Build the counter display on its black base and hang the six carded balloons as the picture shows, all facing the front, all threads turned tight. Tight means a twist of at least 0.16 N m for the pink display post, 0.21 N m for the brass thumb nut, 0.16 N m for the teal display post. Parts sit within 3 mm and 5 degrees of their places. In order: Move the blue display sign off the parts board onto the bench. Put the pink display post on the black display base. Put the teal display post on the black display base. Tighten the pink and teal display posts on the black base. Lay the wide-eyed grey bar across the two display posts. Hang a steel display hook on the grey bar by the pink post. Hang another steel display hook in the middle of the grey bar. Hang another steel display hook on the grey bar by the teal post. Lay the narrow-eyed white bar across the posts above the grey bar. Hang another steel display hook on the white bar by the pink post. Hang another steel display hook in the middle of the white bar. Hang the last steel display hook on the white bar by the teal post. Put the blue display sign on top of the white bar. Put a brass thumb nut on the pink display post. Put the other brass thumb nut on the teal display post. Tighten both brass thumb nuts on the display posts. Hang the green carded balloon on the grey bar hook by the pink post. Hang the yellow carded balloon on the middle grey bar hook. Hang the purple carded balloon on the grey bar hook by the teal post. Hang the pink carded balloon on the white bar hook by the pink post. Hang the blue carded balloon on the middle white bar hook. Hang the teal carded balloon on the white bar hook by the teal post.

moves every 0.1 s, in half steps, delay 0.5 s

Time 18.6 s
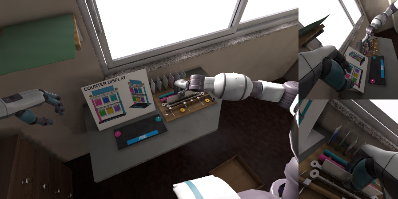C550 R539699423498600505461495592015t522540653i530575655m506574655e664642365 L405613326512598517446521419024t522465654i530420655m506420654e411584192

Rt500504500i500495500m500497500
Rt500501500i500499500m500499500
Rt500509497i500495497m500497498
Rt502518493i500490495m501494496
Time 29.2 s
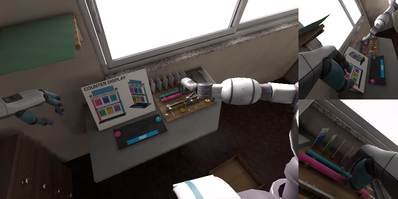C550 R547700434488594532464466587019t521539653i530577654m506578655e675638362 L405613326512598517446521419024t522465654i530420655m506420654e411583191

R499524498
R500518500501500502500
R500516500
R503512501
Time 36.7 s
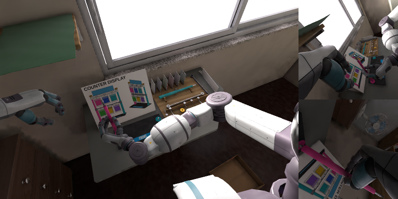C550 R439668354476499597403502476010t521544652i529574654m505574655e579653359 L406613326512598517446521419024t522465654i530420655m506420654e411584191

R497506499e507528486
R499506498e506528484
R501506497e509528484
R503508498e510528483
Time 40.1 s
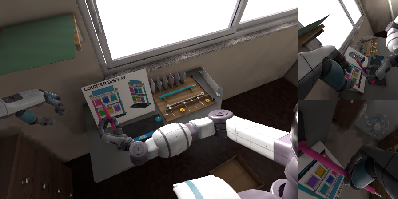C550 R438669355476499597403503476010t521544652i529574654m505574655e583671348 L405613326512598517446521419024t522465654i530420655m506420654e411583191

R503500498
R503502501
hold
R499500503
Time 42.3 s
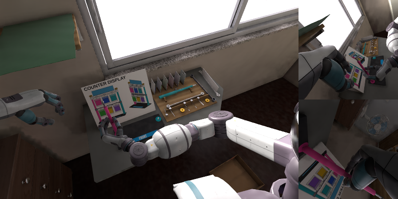C550 R438671355476499597403503476017t520540653i529576654m506576655e584672348 L406613326512598517446521419024t522465654i530420655m506420654e411583191

R511502459t500501501i500499500m500499500e507544464
R521502452497502502500t501503499i500497499m500498499e510546462
R534500460493504504500t500501500i500499500m500499500
R561500483485510510500
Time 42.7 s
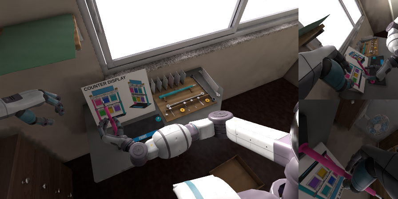C550 R438671355476499597403503476027t521534653i530582655m506581655e583672348 L405613326512598517446521419024t522465654i530420655m506420654e411583191

R585502505478516515500e559542484
R599502525475520520500e572540485
R598502535475520520500e574536484
R595506544473520521500e574534484
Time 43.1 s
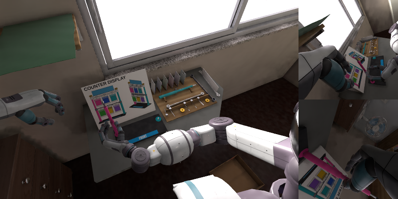C550 R442671347477501597403501477023t521536653i530580654m506580654e586680341 L405612326512598517446521419024t522465654i530420655m506420654e411583191

R591510549472520519500e574530484
R589510556473520518500e572526485
R587512562473520518500e569520485
R586514567475522520500e569518485
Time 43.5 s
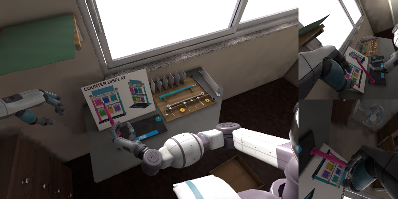C550 R461672350487516598402486489025t521535653i530580655m506580655e599688338 L406612326512598518446521419024t522465654i530420655m506420654e411583191

R583514572475522520500e566512487
R579516574473520518500e564510488
R579516577472520519500e563508489
R578516580472520519500e559504491
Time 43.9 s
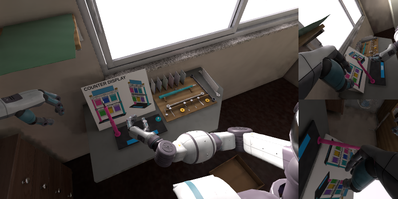C550 R480675361496535594404473506025t521535653i530580655m506580655e615693335 L405613326512598517446521419024t522465654i530420655m506420654e411584191

R575518582473520518500e556502494
R573520583475520520500e552500494
R571520584475520520500
R571520587473520518500
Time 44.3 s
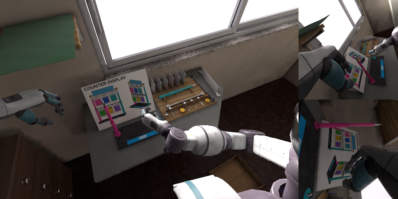C550 R497679376503552585411463526025t521535653i530580655m506580655e628695333 L405613326512598517446521419024t522465654i530420655m506420654e411583191

R568520589473518518500
R568522589473518518500e537490501
R567524588472520519500e532488505
R565522589473520521500e527488508
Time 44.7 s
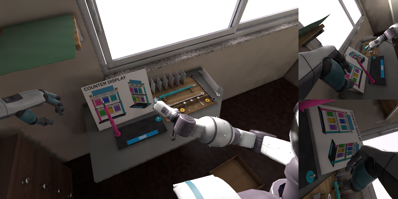C550 R512684393505569573421458545025t521535653i530580655m506580655e639695332 L405613326512598517446521419024t522465654i530420655m506420654e411584191

R562524588475520520500e522490507
R562524591473518518500
R560524590473518518500
R559524588475520520500
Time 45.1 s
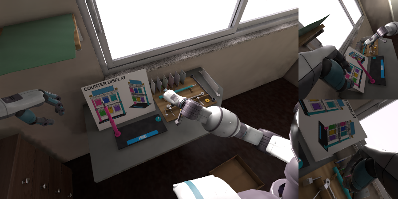C550 R526689410504582557434460563025t521535653i530580655m506580655e646693332 L405612326512598517446521419024t522465654i530420655m506420654e411583191

R554524584475520520500
R544518569478516515500
R532514551483512511500
R519510528
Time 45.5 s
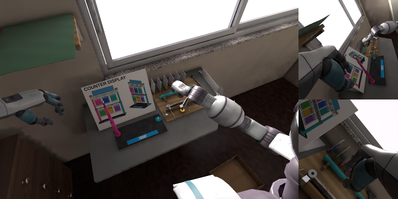C550 R537694426500591541446465577025t521535653i530580655m506580655e649691333 L405612326512598517446521419024t522465654i530420655m506420654e411584191

R510504515498504504500
hold
R500500500500500500500
R500500500
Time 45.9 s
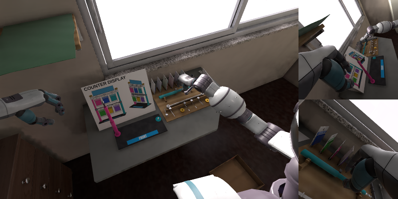C550 R547699442492597524461475589025t521535653i530580655m506580655e649689337 L406613326512598517446521419024t522465654i530420655m506420654e411584191

hold
R500502500
R501516502
R502530503
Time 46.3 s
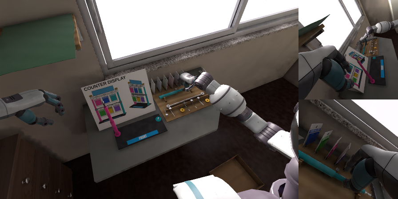C550 R549699444490597523463475590025t521535653i530580655m506580655e649689337 L405613326512598517446521419024t522465654i530420655m506420654e411584191

R502536503e506504494
R501530502
R500518500
R499508498
hold
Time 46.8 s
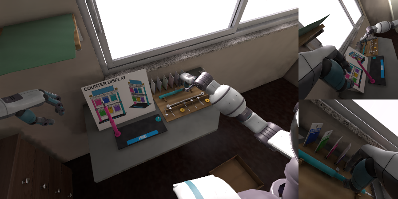C550 R549701444491597523463475589025t521535653i530580655m506580655e649689336 L405613326512598517446521419024t522465654i530420655m506420654e411584191

Rt500502500i500497500m500498500
Rt500506500i500494500m500495500
Ri500494500m500495500
Rt500505500i500493500m500494500
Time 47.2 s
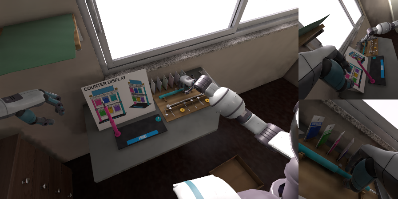C550 R549707445491597523463475589025t521535653i530580655m506580655e650690336 L406613326512598517446521419024t522465654i530420655m506420654e411584191

Rt500505500i500493500m500494500
Rt500500499i500498500m500494500
Rt501511497i500492497m500497498
Rt502523492i500486494m501495496
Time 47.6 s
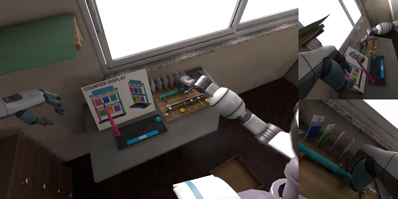C550 R549707444491597523463475589018t521538654i530577655m506577655e650690336 L405613326512598517446521419024t522465654i530420655m506420654e411584191

R502500499t504532488i499481492m501492495
R500490500t503530488
R500480500i499480492m500491496
R500474500t504529489
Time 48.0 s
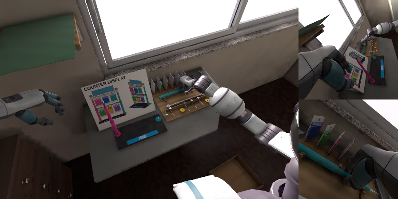C550 R549706444491597523463475589013t521539654i530573656m505573656e650690336 L405613326512598517446521419024t522465654i530420655m506420654e411584191

R500474500
R500474500498500501500
R500476500
R500484500
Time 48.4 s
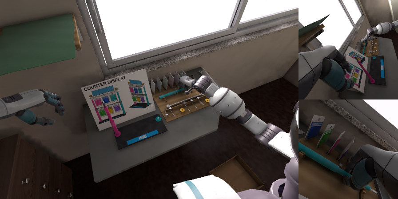C550 R549706445491597523463475589010t521542653i529572655m506573654e650689336 L405613326512598517446521419024t522465654i530420655m506420654e411584191

hold
hold
hold
R500482490505496497500
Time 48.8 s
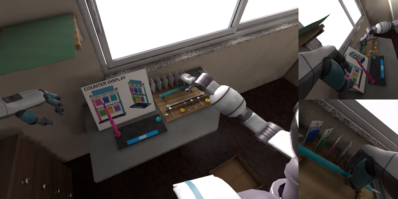C550 R549700444490597522463476589010t521542653i530572655m505573654e650688338 L405613326512598517446521419024t522465654i530420655m506420654e411584191

R502462477512492492500
R502440460520486487500
R499432448527482482500
R495430443528480481500
R486436440528480481500e533484502
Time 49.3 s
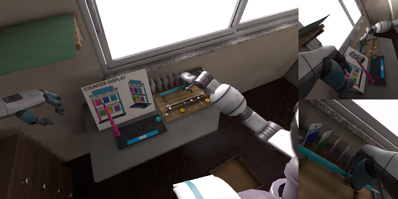C550 R549699444491597523462476589010t521542653i530572655m505573654e650688338 L405613326512598517446521419024t522465654i530420655m506420654e411584191

R481442440528480481500
R477448438528480481500
R475456437528480481500
R470458438528480481500
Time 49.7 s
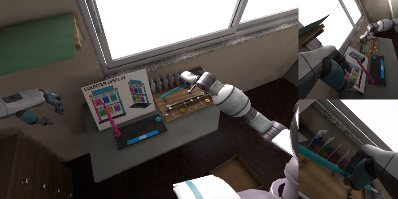C550 R550687436498593537451466580010t521542653i530572655m505573654e657686337 L406613326512598517446521419024t522465654i530420655m506420654e411584191

R466462439528480481500
R463466438528482481500
R460472438528482481500e498494508
R457476440528480481500
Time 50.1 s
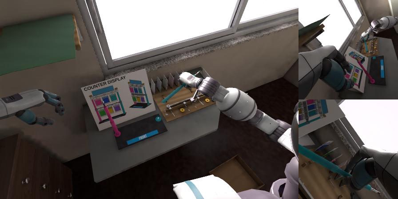C550 R547676426503584554437460567010t521542653i530572655m505573654e661684338 L405613326512598517446521419024t522465654i530420655m506420654e411583191

R456480443528480481500
R456482443528480481500
R455486444528480481500
R454488446528480481500e489492512
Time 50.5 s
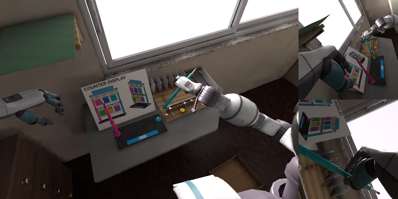C550 R539666412505568573422457546010t521542653i530572655m505573654e661683338 L405613326512598517446521419024t522465654i530420655m506420654e411583192

R453492448528480481500e488492515
R453494452528480481500e486492515
R453498455528480481500e485494513
R453498459528480481500e486490515
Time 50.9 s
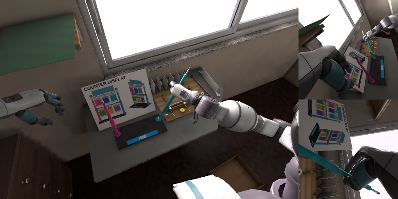C550 R530661401503551586411461526010t521542653i530572655m505573654e660682340 L405613326512598517446521419024t522465654i530420655m506420654e411583192

R454500464528480481500e488486518
R455504470528480481500e491484518
R457508476528480481500e493480519
R461510481527480482500
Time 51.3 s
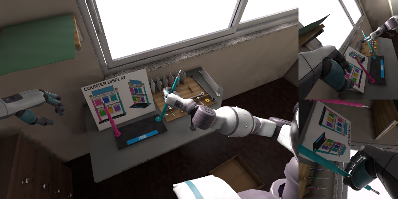C550 R520659391496532595404471506010t521542653i530572655m505573654e657681342 L405613326512598517446521419024t522465654i530420655m506420654e411584192

R469508490523484484500
R479506497517488489500
R487504499510492493500
R494502499504496495500
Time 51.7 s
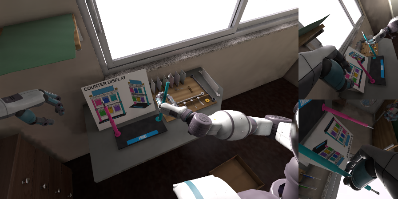C550 R510659384486513598402485488010t521542653i530572655m505573654e654678346 L405613326512598517446521419024t522465654i530420655m506420654e411584192

hold
hold
hold
R500504500
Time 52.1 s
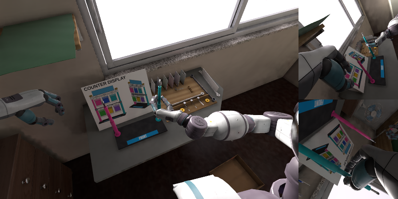C550 R504660382477500597403497477010t521542653i530572655m505573654e654675348 L405613326512598517446521419024t522465654i530420655m506420654e411583191

R500508500499498503500
R500512500
R498512501
hold
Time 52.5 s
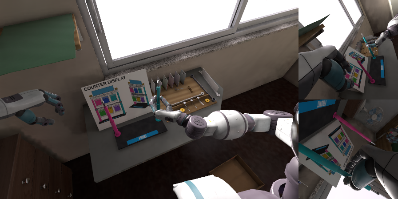C550 R503660381476499597403499476010t521542653i530572655m505573654e654675349 L405613326512598517446521419024t522465654i530420655m506420654e411583191

R500502500
hold
hold
R500500500
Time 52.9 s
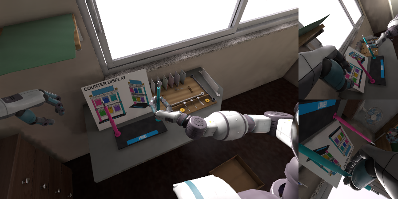C550 R503662381476499597403498476010t521542653i530572655m505573654e654676348 L406613326512598517446521419024t522465654i530420655m506420654e411583191

R500502500
R500504500
R500504500
R500504500
R500504500
R500504500
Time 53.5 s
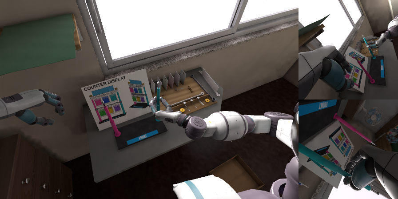C550 R503662382476499597403498476010t521542653i530572655m505573654e655676347 L405613326512598517446521419024t522465654i530420655m506420654e411583191

R501502502
hold
R498502501
R499502498
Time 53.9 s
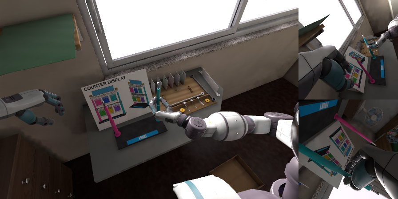C550 R503663382476499597403498476010t521542653i530572655m505573654e655677347 L405613326512598517446521419024t522465654i530420655m506420654e411583191

R498502497
R501500497
R501500497
R504502499
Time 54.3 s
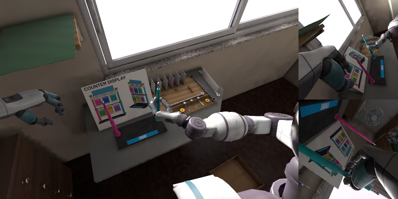C550 R503664382476499597403498476010t521542653i530572655m505573654e655677347 L405613326512598517446521419024t522465654i530420655m506420654e411583191

R503502501
hold
R498498501
R498500501
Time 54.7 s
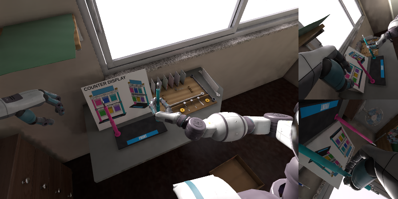C550 R503664381476499597403498476010t521542653i530572655m505573654e655677346 L405613326512598517446521419024t522465654i530420655m506420654e411583191

hold
hold
hold
R500502500 L523494499498492501500t500498499i500502500m500502500
